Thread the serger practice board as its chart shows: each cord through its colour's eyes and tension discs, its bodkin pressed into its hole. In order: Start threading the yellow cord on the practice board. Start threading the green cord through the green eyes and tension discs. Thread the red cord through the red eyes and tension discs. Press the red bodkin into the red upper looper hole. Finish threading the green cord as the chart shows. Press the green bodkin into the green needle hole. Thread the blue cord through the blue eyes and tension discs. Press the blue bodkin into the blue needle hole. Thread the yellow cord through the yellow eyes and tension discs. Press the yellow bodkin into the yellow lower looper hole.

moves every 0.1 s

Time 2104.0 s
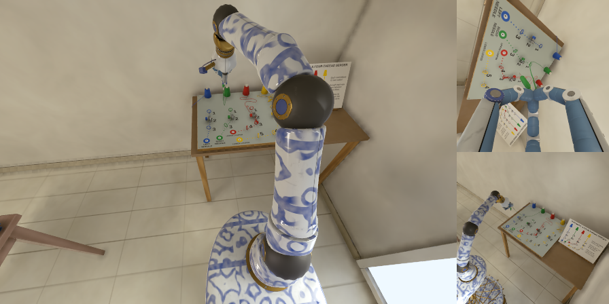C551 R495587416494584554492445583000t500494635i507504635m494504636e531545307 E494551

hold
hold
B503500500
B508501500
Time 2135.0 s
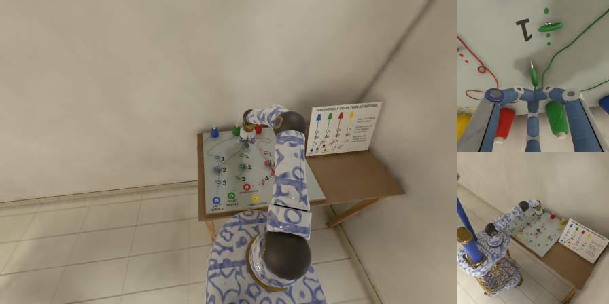C551 R528695422502597524418488555000t500494635i506504635m494504636e547589342 E494551

R501501501
R501501502
R500502502
R500502502
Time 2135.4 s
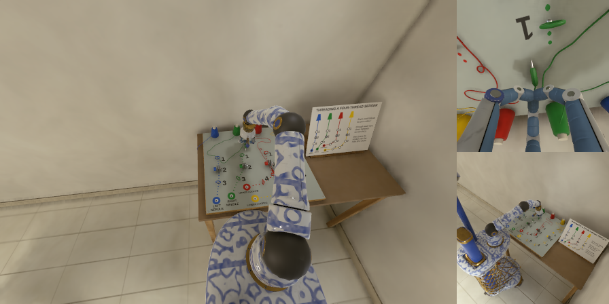C551 R529696423502597524418488555000t500494635i506504635m494504636e547591342 E494551

R500501502
R500501502
R501502502
R501502501
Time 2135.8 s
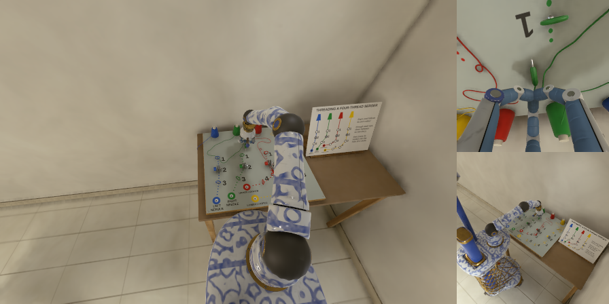C551 R529696424502597524418488555000t500494635i506504635m494504636e547592343 E494551

R500502501
R500502501
R500502502
R501502502
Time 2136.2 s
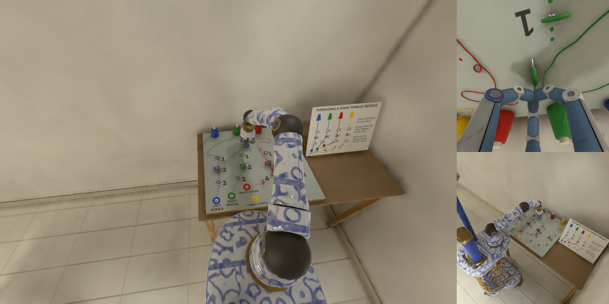C551 R529697424502597524418488555000t500494635i506504635m494504636e546593343 E494551

hold
R500501501
R500502502
R500503502
